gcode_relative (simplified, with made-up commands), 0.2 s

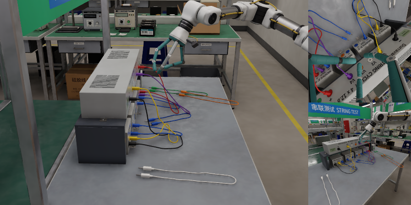R 774 -219 1013, 50 29 -82, 71 40 58, 25, tips 0 -16 168, 17 10 200, -17 9 199. Base. Camera 736 1152 1460, 4 -92 -40, -100 -4 0

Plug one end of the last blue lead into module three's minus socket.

G91 G1 X3.4 Y1.1 Z-25.8 A0.0 B0.0 C0.0 S25.1
